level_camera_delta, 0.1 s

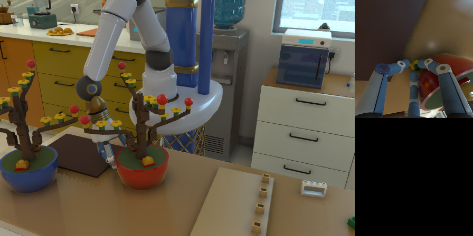R -180 561 863, 29 95 -11, 85 -31 -42, 21, tips 0 -19 147, 16 9 146, -16 9 146. Base. Camera 585, 1 42 91, 100 -1 0

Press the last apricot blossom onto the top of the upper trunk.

R500501500500500500501t500500500i500500500m500500500 B500500500
